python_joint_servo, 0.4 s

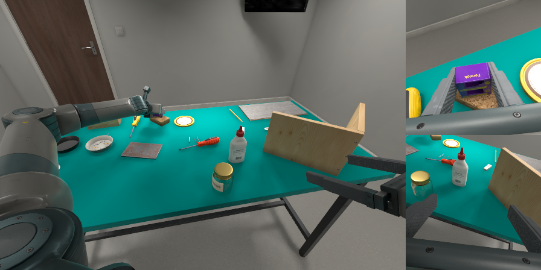R joints 52 29 -27 138 -116 87 19, 544 -41 221, 49 71 -50, 83 -55 3, 128. L joints 75 77 -86 81 39 -35 -119, 722 763 58, 75 39 -54, 46 -89 0, 52. Torso joints 665. Camera 127 52 527, 67 46 -58, 56 -83 0
right.servo_j([0.900, 0.513, -0.464, 2.406, -2.023, 1.518, 0.339])
right.gripper.move(0.128)
left.servo_j([1.305, 1.343, -1.507, 1.408, 0.685, -0.618, -2.070])
left.gripper.move(0.052)
torso.move(0.665)

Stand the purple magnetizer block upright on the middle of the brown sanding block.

right.servo_j([0.900, 0.512, -0.465, 2.404, -2.023, 1.518, 0.338])
left.servo_j([1.299, 1.341, -1.507, 1.405, 0.676, -0.613, -2.061])
left.gripper.move(0.092)
